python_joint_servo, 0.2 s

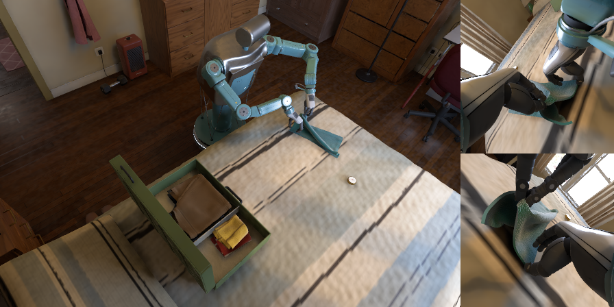R joints 73 -4 -70 79 16 -79 58, 597 104 28, 4 1 -100, 97 24 4, 40, tips 15 20 124, 21 74 125, 4 74 125. L joints 93 57 -82 112 60 -53 31, 595 195 104, 4 -2 -100, -86 50 -5, 0, tips 15 -38 125, 24 -50 126, 5 -51 124. Torso joints 114. Base. Camera 1229 -1156 1409, -42 45 -79, 66 75 7
right.servo_j([1.275, -0.061, -1.226, 1.379, 0.285, -1.385, 1.016])
right.gripper.move(0.040)
right.move_thumb(0.015, 0.020, 0.124)
right.move_index(0.021, 0.074, 0.125)
right.move_middle(0.004, 0.074, 0.125)
left.servo_j([1.629, 0.987, -1.425, 1.956, 1.056, -0.928, 0.548])
left.gripper.move(0.000)
left.move_thumb(0.015, -0.038, 0.125)
left.move_index(0.024, -0.050, 0.126)
left.move_middle(0.005, -0.051, 0.124)
torso.move(0.114)
base.move(0.000, 0.000, 0.000)

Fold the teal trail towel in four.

right.servo_j([1.290, -0.058, -1.273, 1.364, 0.291, -1.361, 1.074])
right.move_thumb(0.015, 0.019, 0.124)
left.servo_j([1.634, 0.991, -1.426, 1.946, 1.093, -0.911, 0.491])
left.move_thumb(0.018, -0.060, 0.117)
left.move_index(0.019, -0.035, 0.119)
left.move_middle(0.005, -0.048, 0.122)
